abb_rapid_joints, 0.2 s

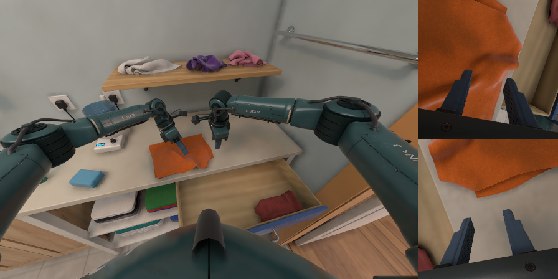R joints 87 14 -97 74 -97 76 -44, 552 -29 981, 15 4 -99, 95 26 15, 40. L joints 78 29 -90 65 -68 76 -34, 533 110 952, -20 -44 -88, -86 -35 37, 43. Torso joints 471. Base. Head 0 43. Camera 112 0 1405, 73 0 -68, 0 -100 0
T_ROB_R: MoveAbsJ [87.2,14.1,-97.0,73.8,-96.8,75.5,-44.0], vmax, fine, tool0;
T_ROB_R: g_MoveTo 39.8;
T_ROB_L: MoveAbsJ [77.7,28.9,-89.5,64.7,-68.4,75.9,-33.5], vmax, fine, tool0;
T_ROB_L: g_MoveTo 42.7;
Set_torso [471.4];
Set_base [0.0,0.0,0.0];
Set_head [-0.1,42.9];

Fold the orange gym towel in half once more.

T_ROB_L: MoveAbsJ [78.4,29.6,-89.3,65.7,-68.2,76.4,-33.0], vmax, fine, tool0;
T_ROB_L: g_MoveTo 50.3;
